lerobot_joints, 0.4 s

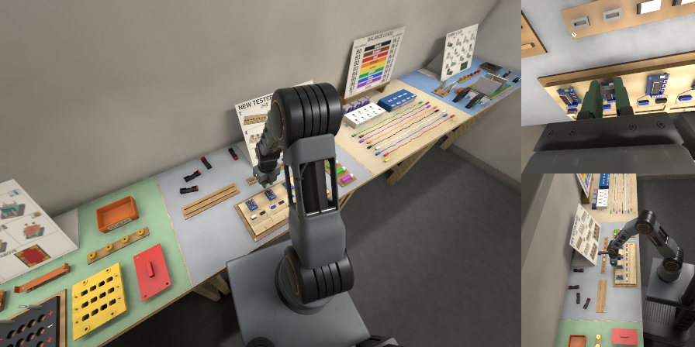R joints 5 31 121 1 28 -17, 444 -30 75, 1 0 -100, 21 -98 0, 21. Torso joints 526. Base. Head -19 53. Camera 10 142 746, 57 -20 -80, -32 -95 0
{"j1.pos": 4.6, "j2.pos": 30.6, "j3.pos": 120.8, "j4.pos": 0.5, "j5.pos": 27.9, "j6.pos": -17.3, "grip.pos": 22, "t1.pos": 526.3, "forward.pos": 0.0, "left.pos": 0.0, "turn_left.pos": 0.0, "pan.pos": -18.8, "tilt.pos": 52.8}

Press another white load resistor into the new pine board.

{"j1.pos": 5.4, "j2.pos": 23.8, "j3.pos": 137.1, "j4.pos": 0.8, "j5.pos": 18.7, "j6.pos": -18.4, "grip.pos": 0, "t1.pos": 526.3, "forward.pos": 0.0, "left.pos": 0.0, "turn_left.pos": 0.0, "pan.pos": -18.9, "tilt.pos": 52.8}
